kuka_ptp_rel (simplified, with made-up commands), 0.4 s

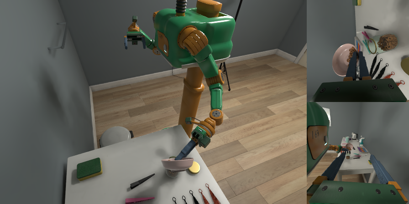R joints -11 19 33 140 -64 89 -46, 249 -72 343, 21 97 -8, 98 -21 4, 80. L joints -38 1 57 100 108 -34 2, 243 456 126, 88 36 -29, -29 -6 -95, 6. Torso joints 822. Camera 417 689 669, -24 -70 -68, -94 33 -1

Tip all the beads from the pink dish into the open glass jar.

L: PTP_REL {A1 2.90, A2 -0.23, A3 2.70, A4 -4.02, A5 3.01, A6 -3.38, A7 -7.43}
L: GRIP(0.0)
